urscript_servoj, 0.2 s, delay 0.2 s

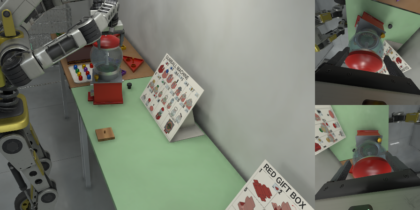R joints 113 -4 -102 58 -58 81 150, 484 98 352, 0 21 -98, -100 1 0, 102. L joints 107 54 -93 83 -62 92 -58, 485 253 352, -1 -37 -93, 100 -1 0, 102. Torso joints 471. Base. Camera 77 -1436 1024, 34 77 -54, 93 -38 5
servoj([1.9781, -0.0618, -1.7745, 1.0169, -1.0060, 1.4189, 2.6142]) # right
rq_move(20) # right
servoj([1.8707, 0.9429, -1.6157, 1.4474, -1.0885, 1.5983, -1.0174]) # left
rq_move(19) # left
set_torso([0.471])
set_base([0.000, 0.000, 0.0000])

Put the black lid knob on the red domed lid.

servoj([2.0068, -0.0320, -1.7594, 1.0220, -0.9910, 1.4551, 2.6012]) # right
servoj([1.8985, 0.9445, -1.5994, 1.4036, -1.0788, 1.6547, -1.0388]) # left
set_base([0.000, 0.000, 0.0001])
